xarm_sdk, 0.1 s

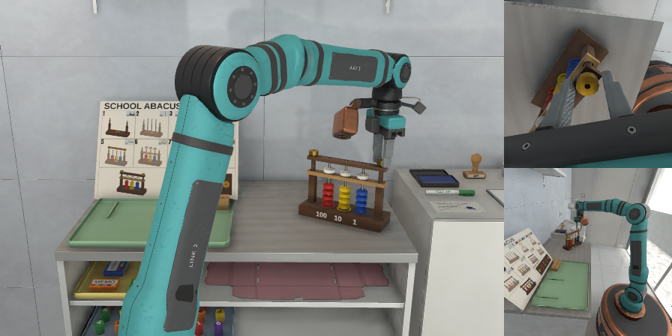R 718 -349 181, 0 1 -100, -82 -57 -1, 34. Camera -659 -412 599, 91 27 -31, 28 -96 0
arm.set_servo_cartesian([718.1, -349.2, 181.4, -179.6, 0.2, -55.5])
arm.set_gripper_position(266)

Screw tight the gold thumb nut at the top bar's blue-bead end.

arm.set_servo_cartesian([718.7, -349.3, 181.8, -180.1, 0.3, -40.8])
